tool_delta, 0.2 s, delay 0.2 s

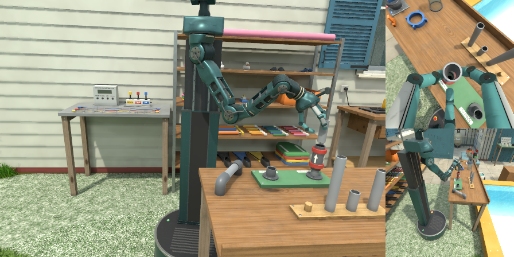R 544 253 956, 50 80 -32, -81 31 -49, 40, tips 0 -19 152, 26 15 154, -31 18 152. Base. Camera 502, 1 28 96, 100 -4 0

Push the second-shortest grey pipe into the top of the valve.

R482501520501499501485t500512495i484491493m500500500 B500500500
